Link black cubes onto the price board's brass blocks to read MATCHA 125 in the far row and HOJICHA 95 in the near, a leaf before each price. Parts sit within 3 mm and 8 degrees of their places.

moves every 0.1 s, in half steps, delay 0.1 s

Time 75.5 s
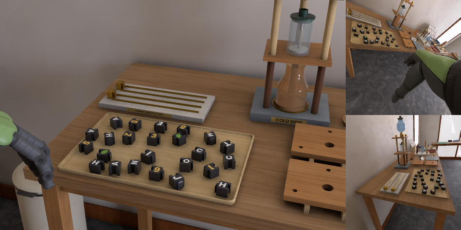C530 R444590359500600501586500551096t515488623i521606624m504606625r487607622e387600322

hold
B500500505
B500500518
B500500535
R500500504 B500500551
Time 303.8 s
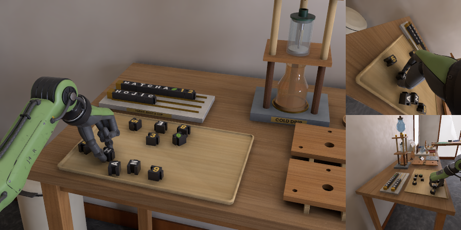C530 R461648463530595491527500596014t515526625i515566626m507544570r490540561e414626381

Rm500500502r500500503
Ri500501500r500500504
Ri500499499m499500502
R499498502502502501500i500500499m499500502
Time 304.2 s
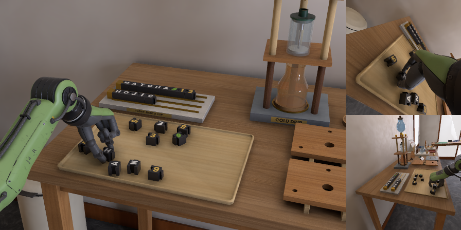C530 R461648463530595491527500596018t515524625i515570626m507544571r490540564e414626381

R498494503505518514500r500500501
R496492505508532523500m500500502
R498494503505524516500
hold
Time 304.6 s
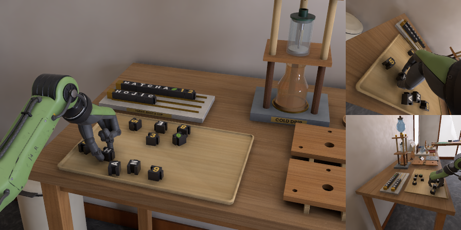C530 R460647464521597491538500592018t515524625i515570625m506544573r490540565e415626383

hold
R500500500500500500500
hold
R498500499
Rt500505500i500496500
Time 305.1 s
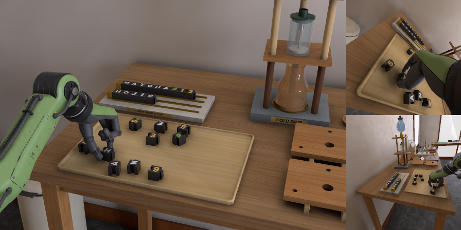C530 R460647464518598492542500591018t515524625i515570625m506543574r490540566e415626384

Rt500506500
Rt500506500i500496500
Rt500505500i500495500
Rt500502500
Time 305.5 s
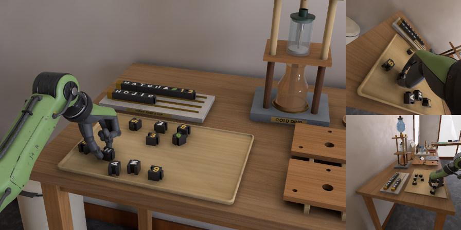C530 R459647464518598492542500591011t515529625i515567625m506543574r490540566e415626383

Rt501505499i501495499
Rt501511496i501490497m500500497r500501498
Rt502517494i503485495r500500497
R500496500t501516495m500500497
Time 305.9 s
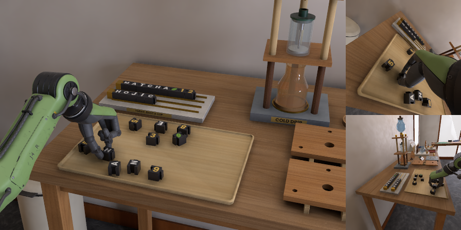C530 R459647464518598492542500591009t515531624i515565625m506544573r490540565e415626383

R500476500500502500500t501516495i502485495m500500497r500500497
R504456505m500500497r500500497
R517450537m500500497
R533456571500498500500m500500497r500500497
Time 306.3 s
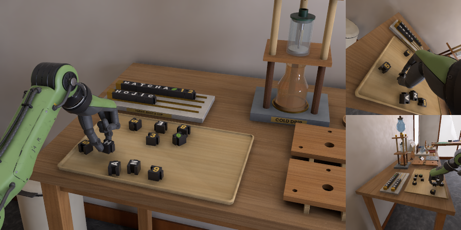C530 R460641465518598491543500590008t515531624i515565625m506544569r490540561e417626386

R544474596500496500500
R549490610500494500500m500500497r500501497
R551498614500492500500
R553500615500492500500m500500497
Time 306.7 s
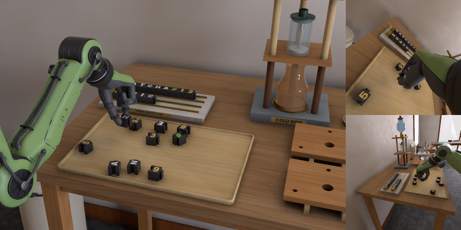C530 R470636486518598492539500592008t515531624i515565625m506544566r490541558e424624407

R553500615502494501500m500501498r500501499
R552500612503494500500
R546502603501494498500
R540502591501494498500m500501499r500501499
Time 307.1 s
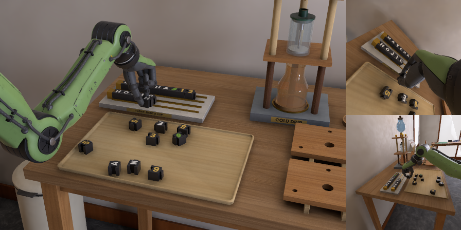C530 R481636510518598492535501594008t515531624i515565625m506545563r490542556e432615429

R531506570
R522510551503498500500
R513508527
hold
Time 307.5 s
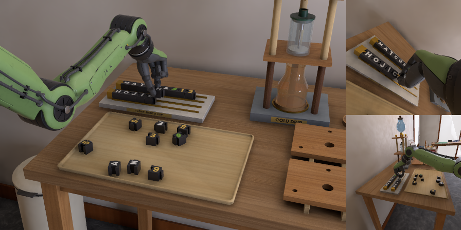C530 R487637524518598493533501595009t515531624i515565625m506545562r490543556e438605441

R498502499
hold
hold
hold
hold
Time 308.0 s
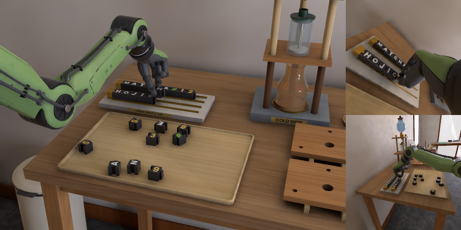C530 R488638524518598494533500595009t515531624i515565625m506545562r490543556e438605442

R500502500500498500500
R500504500
R500506500
R498508499
R498510499
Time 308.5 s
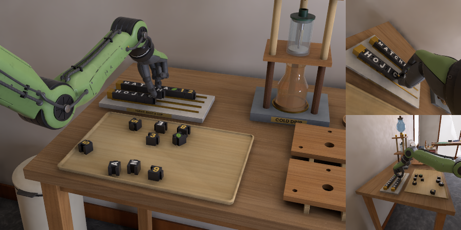C530 R488639524519598494532500595009t515531624i515565625m506545562r490543556e438605442

R500510500
R500510500
R500510500
R500510500
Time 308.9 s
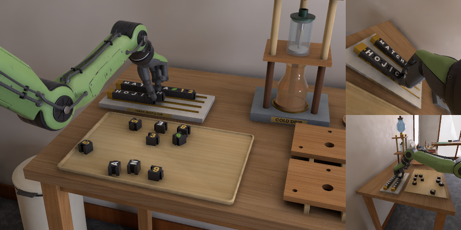C530 R487641524518598494532500595009t515531624i515565625m506545562r490543556e437605441

R499510502
R497510500
R500508500
R500508500
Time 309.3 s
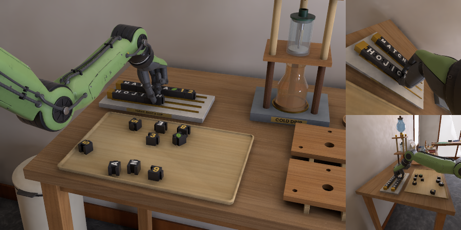C530 R487643524518598494532500595009t515531624i515565625m506545562r490543556e437606441

R500508500t501510497i502490497
Rt500502500i500498500
Rt500499500i500501500
Rt500498500i500503500
Rt500497500i500503500
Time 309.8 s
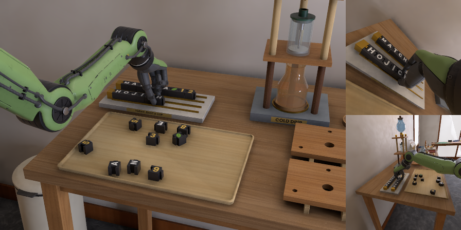C530 R487644524518598494532500595011t515530624i515566625m506545562r490543556e437606441

Rt500497500i500503500
R500500500t500496500m500500501r500500501
Ri500501500m500499505r500499505
Rm500499506r500498507
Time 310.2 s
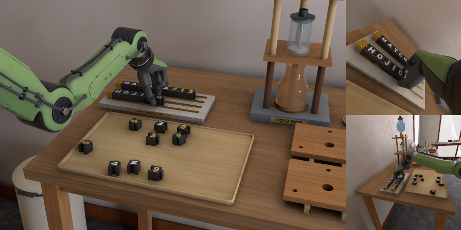C530 R487644524518598494532500595016t514527624i515569625m506545563r490543556e437606441

Rt500498500m500500506r500497507
Rt501499500m500501504r500499505
Rm500500502r500500503
Rm500500502r500500502
